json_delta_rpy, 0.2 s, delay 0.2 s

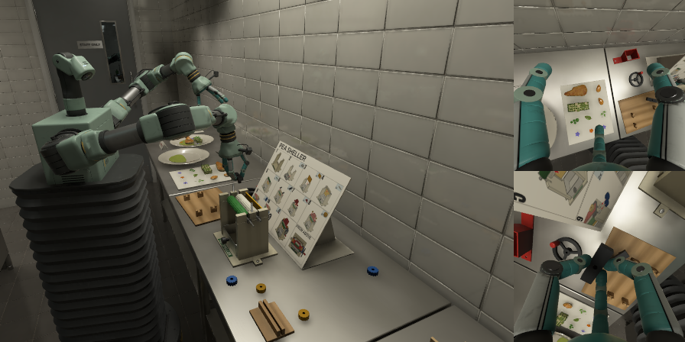R 570 -55 140, 15 2 -99, -96 -23 -15, 17, tips 0 -22 147, 10 9 144, -9 9 144. L 524 331 348, 56 -11 -82, 49 -75 44, 142, tips 0 82 147, 71 -41 147, -71 -41 147. Base. Camera 470 -1217 618, 14 92 -37, 99 -16 -2

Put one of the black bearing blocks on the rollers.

{"right": {"position": {"x": -2.6, "y": -8.0, "z": 16.6}, "rotation": {"roll": 0.4, "pitch": 0.3, "yaw": -5.0}, "grip": 0.01}, "left": {"position": {"x": 0.6, "y": -0.3, "z": -0.2}}}
